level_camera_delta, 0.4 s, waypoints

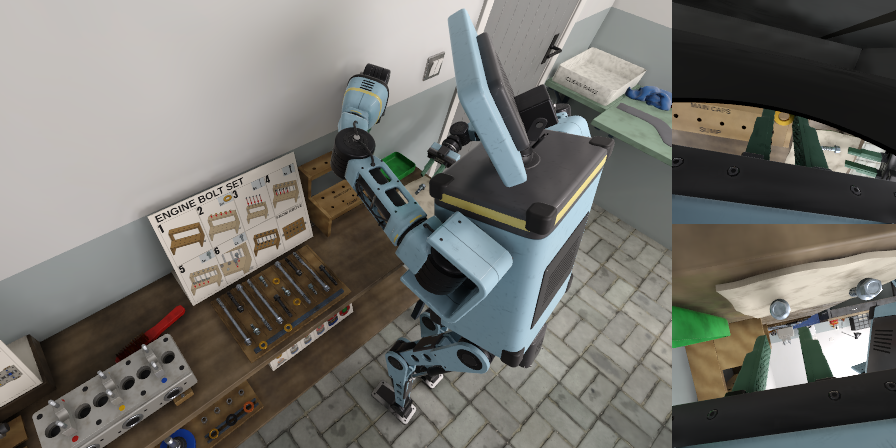R 405 947 1057, -59 42 -69, 76 -1 -65, 32. L 137 767 1036, -6 100 8, 78 0 62, 20. Base. Camera 1002, 5 76 65, 100 -7 0

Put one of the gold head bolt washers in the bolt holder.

R499500499500500500500 L499507501500498500480 B500500500
